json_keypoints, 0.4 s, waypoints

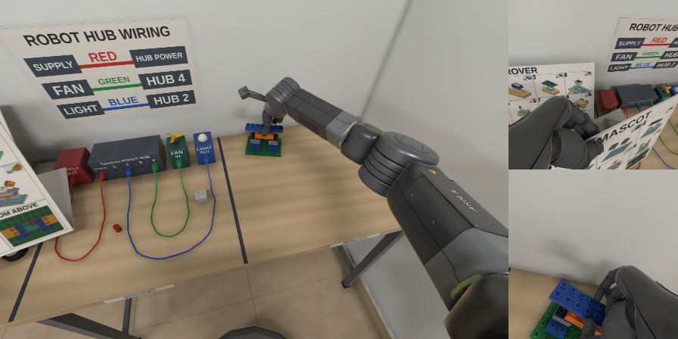R 718 -149 77, 4 17 -98, 97 -26 0, 16, tips 18 25 107, 17 67 108, 7 45 63, -10 42 57, -22 42 51. L 437 580 352, -13 -64 -76, -94 -16 29, 0, tips 16 -40 124, 21 -53 125, 4 -51 124, -12 -47 121, -28 -50 110. Base. Head -9 45. Camera 97 -9 572, 66 -11 -74, -16 -99 1
{"right": {"points": [713.1, -169.2, 195.1, 701.0, -144.1, 77.0, 735.6, -153.4, 76.9], "thumb": [17.8, 24.9, 106.9], "index": [17.2, 66.7, 108.0], "middle": [6.6, 44.7, 62.8], "ring": [-10.3, 41.9, 56.5], "little": [-21.8, 41.7, 50.8]}, "left": {"points": [452.6, 656.7, 442.5, 427.9, 578.1, 354.7, 446.8, 581.2, 348.9], "thumb": [15.6, -40.0, 123.9], "index": [21.1, -52.6, 125.4], "middle": [4.2, -50.6, 124.3], "ring": [-12.0, -47.2, 121.4], "little": [-27.9, -49.8, 109.5]}, "base": [0.0, 0.0, 0.000], "head": [-0.158, 0.784]}

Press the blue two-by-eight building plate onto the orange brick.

{"right": {"points": [712.3, -171.4, 191.9, 707.5, -147.6, 74.0, 727.6, -152.6, 73.9], "thumb": [17.8, 35.8, 102.0], "index": [19.4, 53.4, 102.0], "middle": [6.6, 44.7, 62.7], "ring": [-10.6, 42.0, 56.6], "little": [-21.4, 41.7, 50.6]}, "left": {"points": [452.8, 656.4, 443.2, 428.0, 577.8, 355.4, 446.8, 580.9, 349.5], "thumb": [16.7, -77.2, 101.9], "index": [18.7, -27.8, 111.6], "middle": [4.6, -44.4, 121.2], "ring": [-10.7, -40.1, 117.6], "little": [-27.9, -50.4, 109.6]}, "base": [0.2, -0.1, 0.000], "head": [-0.157, 0.783]}
